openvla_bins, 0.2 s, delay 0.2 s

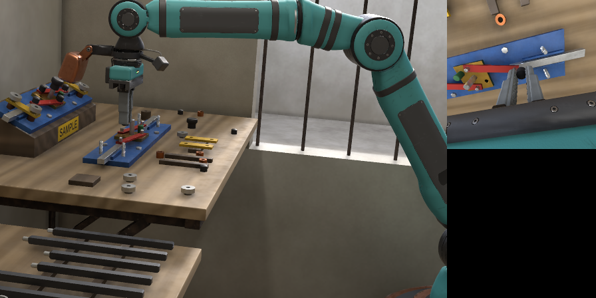R -221 -70 1679, -6 97 24, -16 23 -96, 15. Camera 447, 7 -97 -24

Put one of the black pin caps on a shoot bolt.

128 128 128 128 128 128 0
